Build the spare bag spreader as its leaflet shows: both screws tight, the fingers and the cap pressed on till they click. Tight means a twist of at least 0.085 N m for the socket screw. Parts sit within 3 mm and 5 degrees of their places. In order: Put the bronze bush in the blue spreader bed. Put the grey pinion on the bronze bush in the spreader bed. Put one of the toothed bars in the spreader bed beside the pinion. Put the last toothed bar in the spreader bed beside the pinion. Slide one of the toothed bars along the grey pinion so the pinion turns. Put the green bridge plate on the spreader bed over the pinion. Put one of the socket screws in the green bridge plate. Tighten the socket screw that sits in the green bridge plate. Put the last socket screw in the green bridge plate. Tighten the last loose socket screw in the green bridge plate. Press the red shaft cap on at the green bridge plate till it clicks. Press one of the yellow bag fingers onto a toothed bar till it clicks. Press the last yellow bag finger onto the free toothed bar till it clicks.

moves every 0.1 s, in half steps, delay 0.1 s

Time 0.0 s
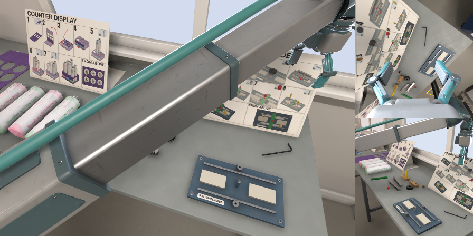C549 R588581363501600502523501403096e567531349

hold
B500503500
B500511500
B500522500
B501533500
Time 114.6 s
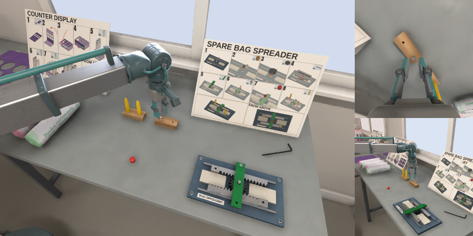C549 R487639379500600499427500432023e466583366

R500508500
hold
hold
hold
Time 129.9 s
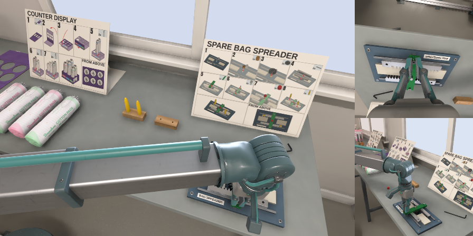C549 R546640299500600500405500533008e521583296

R499500502500648500500
R499500502500648500500
R500500500500648500500
R500500500500648500500
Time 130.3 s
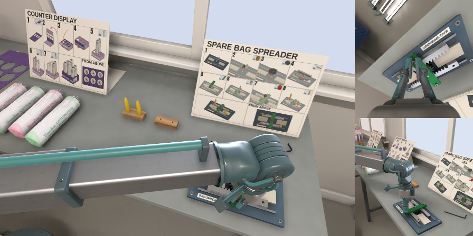C549 R546640299500600500458500591008e521583296

R500500500500648500500
R499500502500650500500
R499500502500650500500
R499500502500648500500
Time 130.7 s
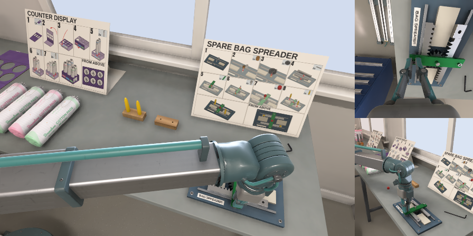C549 R546640299500600500536500593008e521583296

R499500502502648501500
R499500502502648501500
R499500502500648500500
R499500502500648500500
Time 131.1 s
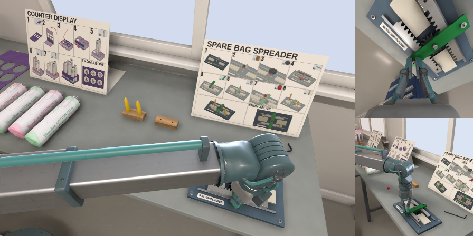C549 R546640299500600500592500538008e521583296

R499500502500648500500
R499500502500642500500
R499500502500604500500
R499500502501560498500
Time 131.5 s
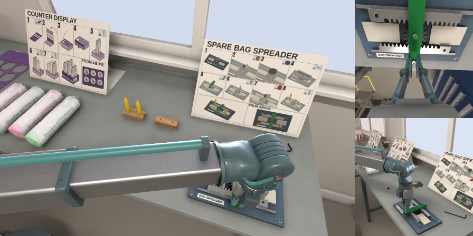C549 R546640299500600499592500462008e521583296

R499500502501526498500
hold
hold
hold
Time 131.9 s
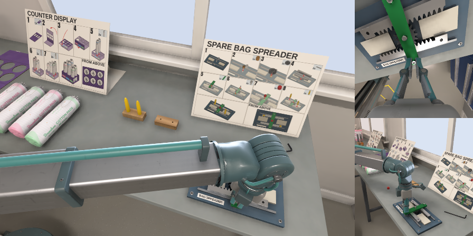C549 R546640299500600500584500446008e521583296

R499500502500498500514
R499500502502498501509
hold
hold
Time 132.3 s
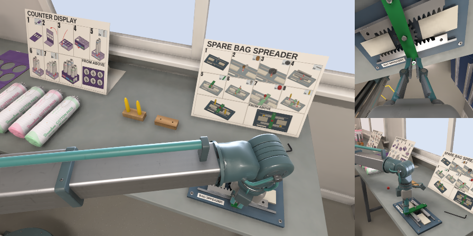C549 R545640299500600500584500446015e521583296

R501502498500500500500
hold
R501500498500492500500
R500500500500454500500
R500500500500412500500
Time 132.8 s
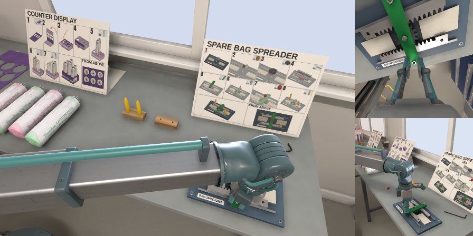C549 R546640299500600500585500448017e521583296

R500500500500378500500
R500500500500362500500
R500500500500354500500
R500500500500352500500
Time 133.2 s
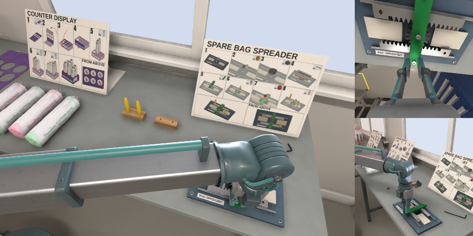C549 R546640299500600500600500508017e521583296

R500500500500352500500
R500500500500352500500
R500500500500352500500
R500500500500352500500
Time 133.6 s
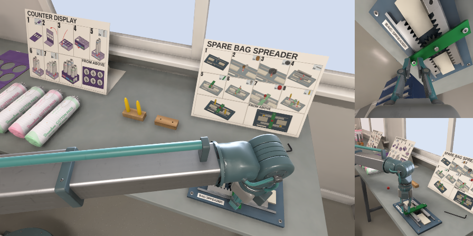C549 R546640299500600500564500577017e521583296

R500500500500352500500
R500500500500352500500
R500500500500350500500
R500500500500350500500
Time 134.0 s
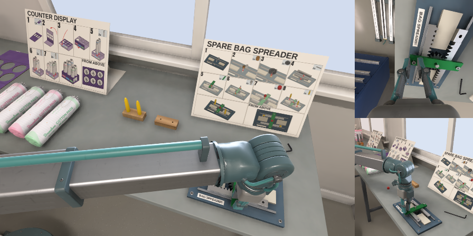C549 R546640299500600500489500599017e521583296

R500500500500352500500
R500500500500352500500
R500500500500352500500
R500500500500352500500
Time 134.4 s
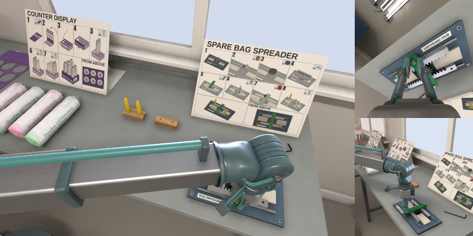C549 R546640299500600500420500560017e521583296

R500500500500352500500
R500500500500352500500
R500500500500352500500
R500500500500352500500
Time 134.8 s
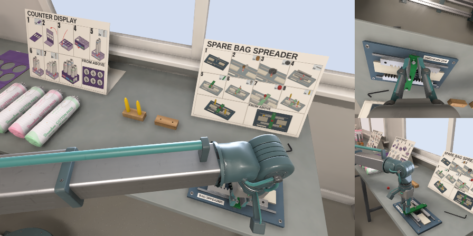C549 R546640299500600500401500485017e521583296

R500500500500350500500
R500500500500350500500
R500500500500352500500
R500500500500360500500
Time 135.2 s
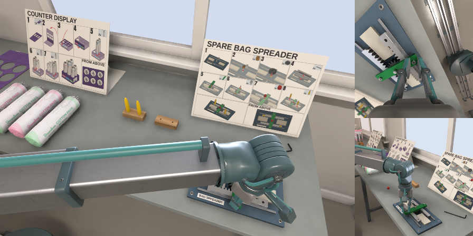C549 R546640299500600500443500418017e521583296

R500500500500396500500
hold
R500500500500474500500
hold
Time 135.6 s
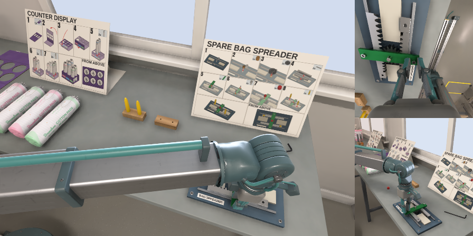C549 R546640299500600500493500400017e521583296

hold
R500500500500500500483
hold
hold
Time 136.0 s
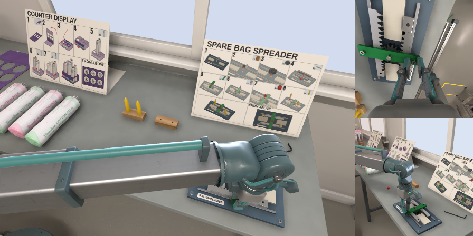C549 R546640299500600500495500400015e521583296

hold
hold
hold
R500500500500508500500
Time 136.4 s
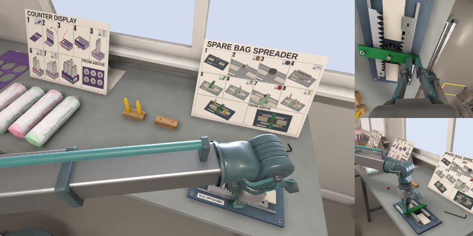C549 R546640299500600500495500400008e521583296

R500500500500544500500
R500500500500588500500
R500500500500622500500
R500500500500640500500
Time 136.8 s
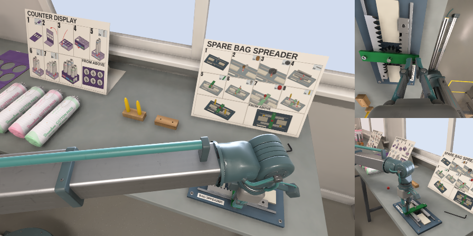C549 R546640299500600500469500405008e521583296

R500500500500646500500
R500500500500648500500
R500500500500648500500
R500500500500648500500
